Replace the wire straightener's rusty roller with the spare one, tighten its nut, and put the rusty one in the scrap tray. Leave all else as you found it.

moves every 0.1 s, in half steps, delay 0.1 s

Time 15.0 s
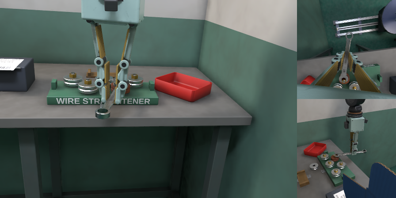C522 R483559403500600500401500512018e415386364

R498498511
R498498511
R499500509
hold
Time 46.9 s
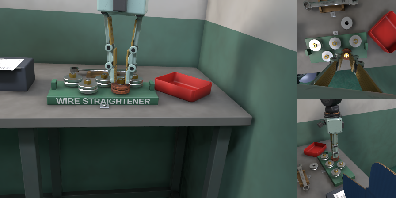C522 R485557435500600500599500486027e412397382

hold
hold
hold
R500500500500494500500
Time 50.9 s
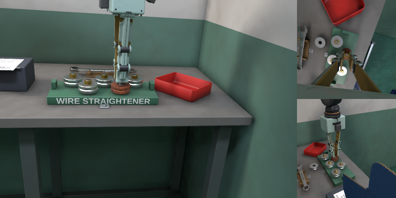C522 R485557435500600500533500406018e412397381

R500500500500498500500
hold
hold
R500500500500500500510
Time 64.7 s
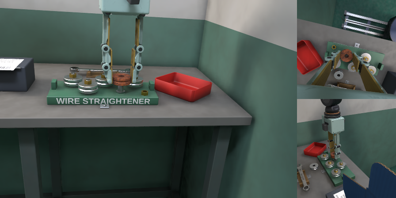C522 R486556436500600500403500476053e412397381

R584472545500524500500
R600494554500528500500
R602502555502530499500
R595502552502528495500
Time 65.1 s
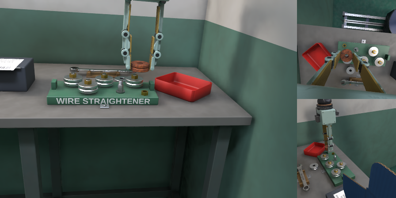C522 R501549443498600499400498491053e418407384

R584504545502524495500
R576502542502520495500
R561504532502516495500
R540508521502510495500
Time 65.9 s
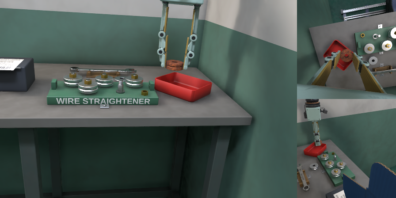C522 R524550456500600500401500516053e430442390

R521504509500506500500
R521506511499506498500
R522506513499506498500
R519506512500504500500
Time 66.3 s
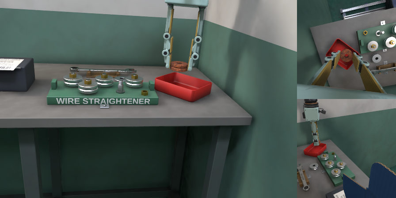C522 R529551458500600500402500520053e432455391

R510508505500504500500
R502506499
Re502508499
hold
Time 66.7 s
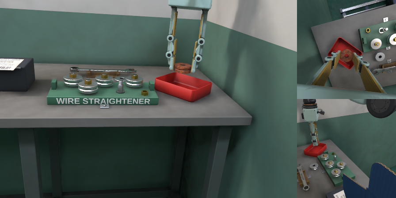C522 R531552459500600500403500522053e434472392

hold
R500496500
hold
hold
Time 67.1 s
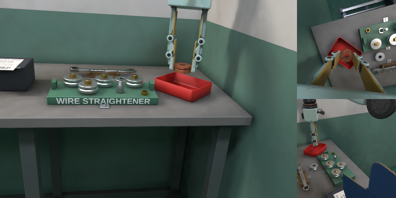C522 R531552459500600500402500522053e434473392

R500502500
hold
hold
hold
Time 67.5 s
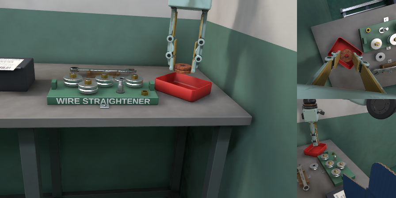C522 R531553459500600500402500522053e434474392

R501518497500510500500e499474496
R500540496500520500500e502470495
R502556495500520500500
R503558497502516499500
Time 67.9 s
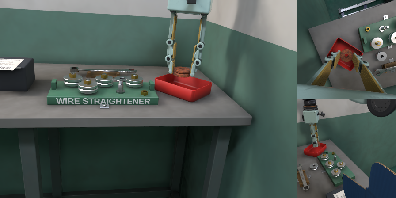C522 R531557459500600500404500529053e434471392

R501552497
R502532499502504499500
R503520501
R500514500
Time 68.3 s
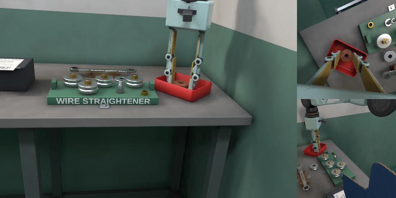C522 R531567458500600501407500536053e434472391

hold
hold
hold
R500500500500500500511
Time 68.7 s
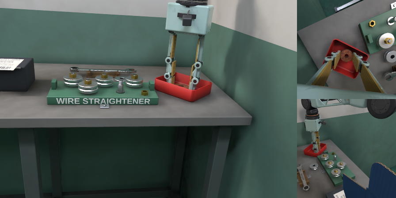C522 R531569458500600500407500536053e435473391

hold
hold
hold
R500496500
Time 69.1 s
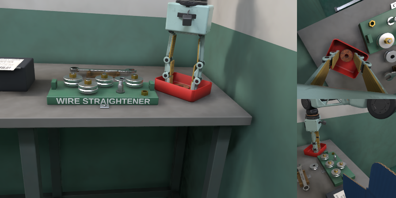C522 R531569458500600501407500536064e435474391

R500474500
R498450501
R488430502500498500500
R477426507498496501503
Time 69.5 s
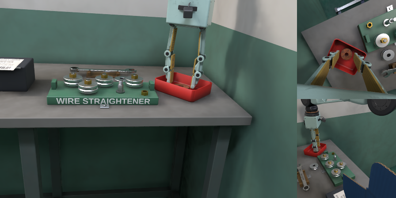C522 R531563458500600501407500536064e434470391

R459438511498494501503
R444462515498492501500
R431480515500490500500
R416486521500486500500
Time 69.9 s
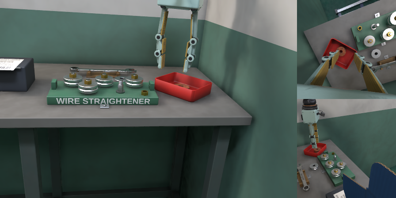C522 R522553461500600500405500531067e430448392

R399490526500484500500
R384496531498482501500
R377502532498482501503
R387516528499482503500
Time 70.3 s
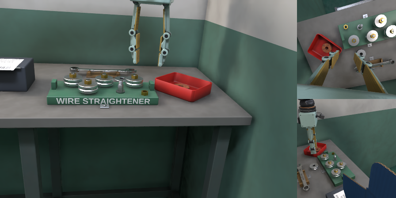C522 R501551466501600500402501520067e418424396

R408536522499486503500
R438546517500490504500
R469544508
R492530501499498503500
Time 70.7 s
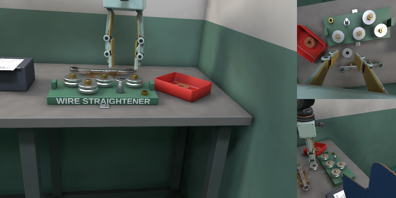C522 R484559471501600500401501511070e408414400

R500518500
R501510502
R502504499501500502500
hold
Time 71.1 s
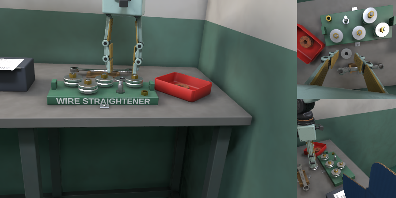C522 R484562471501600499401501511070e409417402

hold
R498500501
hold
hold
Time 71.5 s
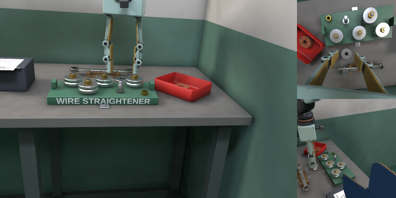C522 R484562471500600500401500511070e409418402

R500516500500500500497
R499532498
R499542498
R500532500
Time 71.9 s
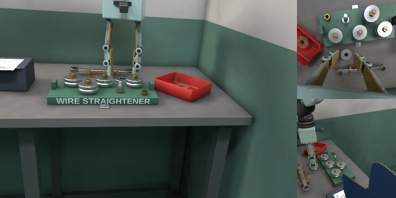C522 R483567471500600499401500511067e410419402

R503520501
R500514500
hold
R500502500
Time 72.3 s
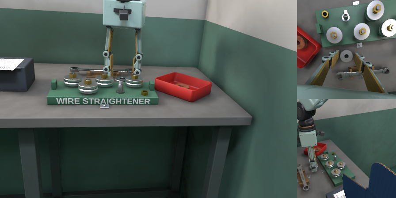C522 R484571471500600500401500511067e411423403

hold
R500500500500500500478
hold
hold
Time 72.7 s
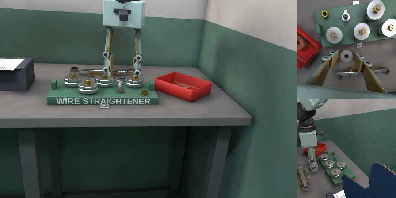C522 R484571471500600500401500511063e411423403

hold
hold
hold
hold
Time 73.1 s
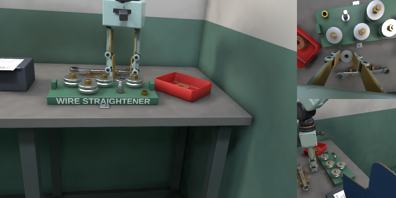C522 R484571471500600500401500511053e411422403

hold
R500474500
R499446498
R501416491500498500500
R502410476500494500500
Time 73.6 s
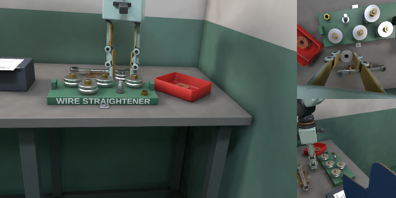C522 R483564470500600500401500511053e410419402

R504426443499484503500
R504448409499474503500
R508476386499468503500
R507490378499466503500
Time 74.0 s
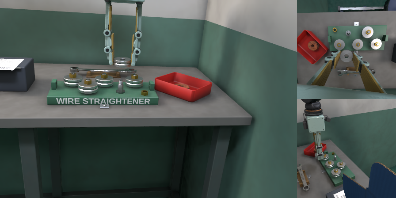C522 R484551457501600500400501497053e408404394

R504502393498472501500
R503508418496478501500
R501510452494486502500
R502512478
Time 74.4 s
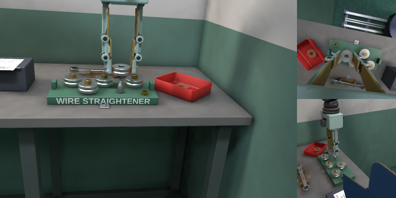C522 R485551437501600501402501478053e410394381

R502512493496498501500
R501508497
hold
hold
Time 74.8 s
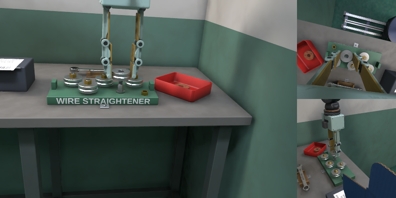C522 R485554435500600499403499476053e411396381

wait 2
R501502502
R502508499
R502512499
R500510500501500497500
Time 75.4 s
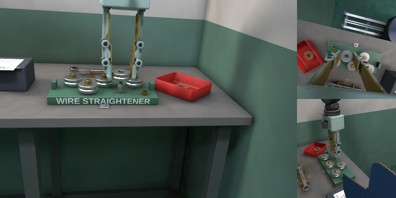C522 R485555435500600499403499476053e412396381

R500508500
R500508500
R500510500
R500512500
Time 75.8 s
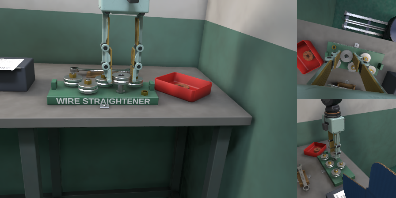C522 R486557435501600500403501476053e412397382

R500510500
R500510500
R500512500
R500512500
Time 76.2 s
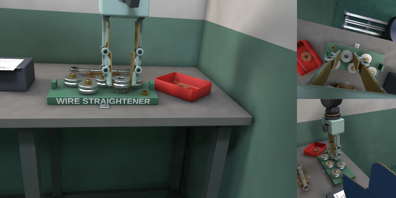C522 R486559435501600500403501476053e413398382

R500510500
R500510500
R500510500
R500510500
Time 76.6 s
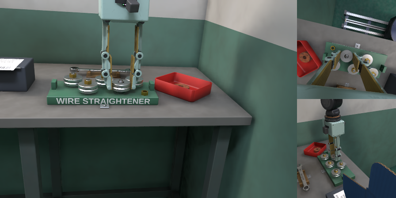C522 R486562435501600500403501476053e413400383

hold
hold
R500502500500500500513
hold
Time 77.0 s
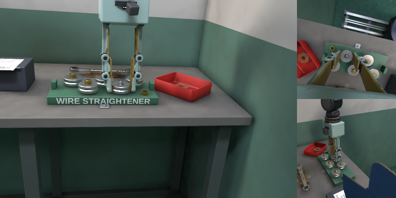C522 R486563435501600500403501476053e414401383

hold
hold
R500496500
R500476500
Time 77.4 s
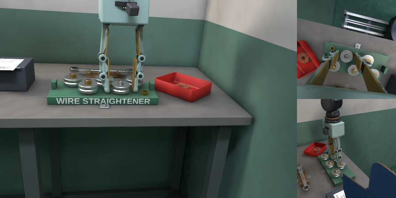C522 R486564435501600500403501476066e414401383

R502454499500498500494
R511440500500484500500
R525446499501468502484
R539464496499450503500
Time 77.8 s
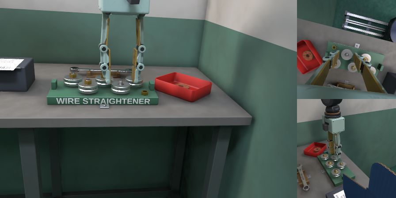C522 R486556435501600500404501472060e412396381

R549482494498438501489
R552500497500432500500
R552508497500432500493
R545522496500442500500
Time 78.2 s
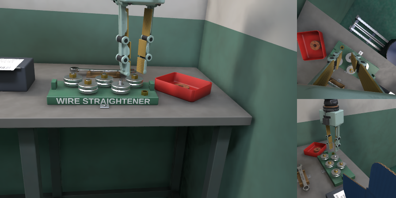C522 R495551434500600500423500436040e416399379

R533534498501456497500
R518538497501474497500
R506528500
R500518500
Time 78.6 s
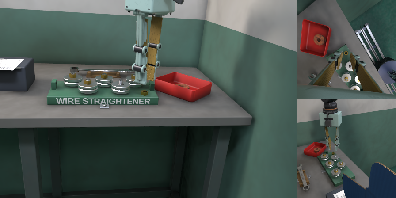C522 R503556434499600500448499415034e421407379

R498512501
hold
R500502500
hold
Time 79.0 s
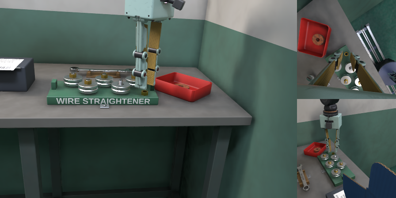C522 R503559434500600500448500414034e421408380

hold
R500516500500500500496
R502530499
R502534499
R502520499
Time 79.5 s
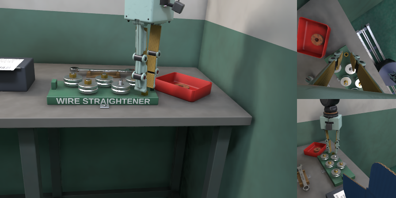C522 R503562434500600500448500414031e422410380

hold
hold
hold
R500500500500500500484
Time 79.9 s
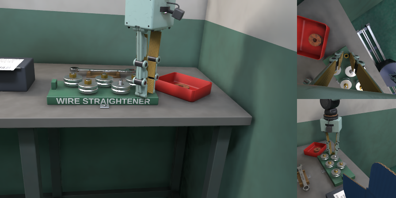C522 R503565433500600500448500414030e423412380

hold
hold
hold
hold
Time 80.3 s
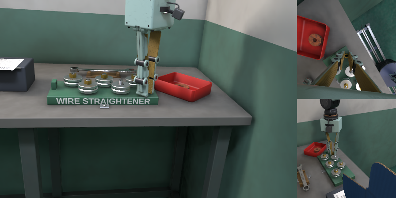C522 R503565433500600500448500414018e423412380

hold
R500476500
R498452501500496500500
R486432503500482500500
R474436504500466500500
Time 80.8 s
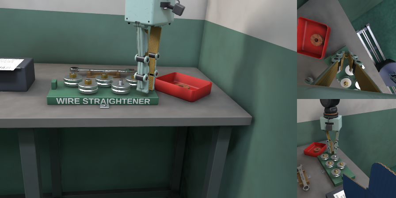C522 R503560433501600500449500414018e421409380

R461456504498448501500
R453480505499436503500
R451500506497430503500
R450502504499432503500
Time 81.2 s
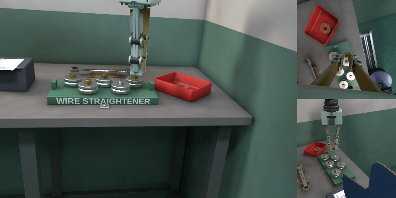C522 R496551434501600500481501402018e415399379

R458504503499444503500
R469508503501458502500
R482512503499474503500
R492514501501488502500
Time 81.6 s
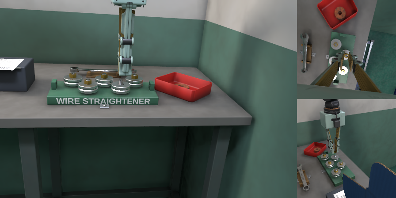C522 R487552435501600500522500402018e411395380

R498512501500496500500
hold
R500502500
hold
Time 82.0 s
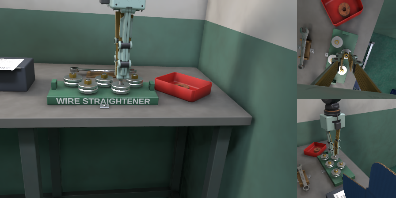C522 R486554435500600500528500404018e412396381

hold
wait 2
R500502500
R500504500
R500506500
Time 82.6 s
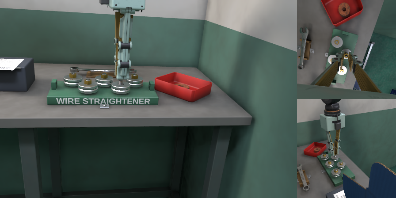C522 R486555435500600500528500404018e412396381

R498508501
R500508500
R500508500
R500506500
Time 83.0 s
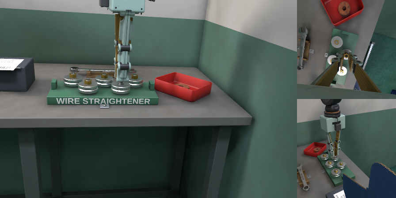C522 R486556435500600500528500404018e412397381

R500504500
R500502500
R500502500
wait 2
R500502500500534500500
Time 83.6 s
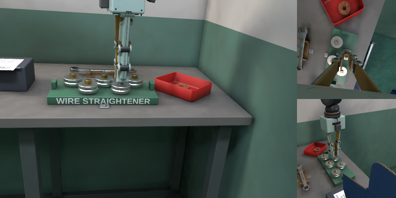C522 R486557435500600500528500404018e412397382

R500502500500568500500
R500502500500586500500
R500502500500586500500
R500502500500586500500
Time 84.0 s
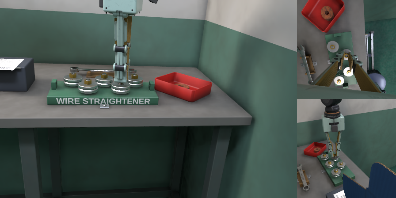C522 R486557435500600500482500402018e412397382

R500502500500586500500
R500502500502586499500
R500502500502586499500
R500502500500586500500
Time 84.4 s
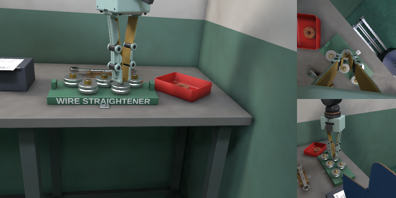C522 R486557435500600500428500431018e412397381

R501502502500586500500
R499502503500586500500
R501502502502586499500
R501502502502586499500
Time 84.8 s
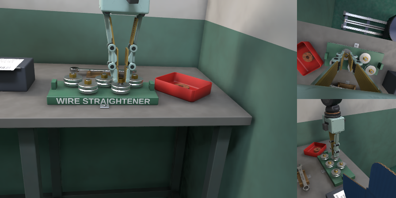C522 R485557435500600499401500486018e412397382

R501502502502586499500
R501502502500586500500
R501502502500586500500
R501502502502588499500
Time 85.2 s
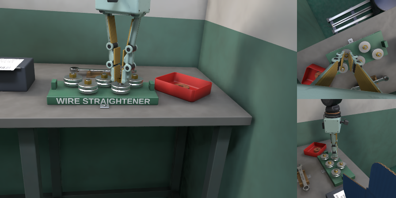C522 R485557435500600500411500546018e412397381

R501502502502586499500
R501502502500586500500
R501502504500586500500
R501502502502586499500
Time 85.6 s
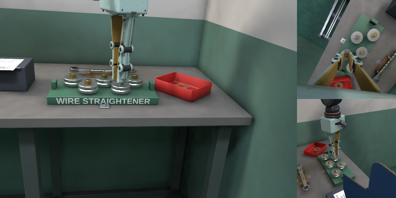C522 R485557435500600499454500589018e412397382

R503502501502588499500
R503502501500588500500
R503502501500586500500
R503502501502586499500
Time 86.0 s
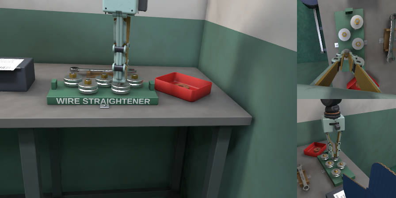C522 R485557435500600499515501599018e412397382

R503502501502586499500
R503502501500586500500
R503502501499586498500
R503502501499586498500
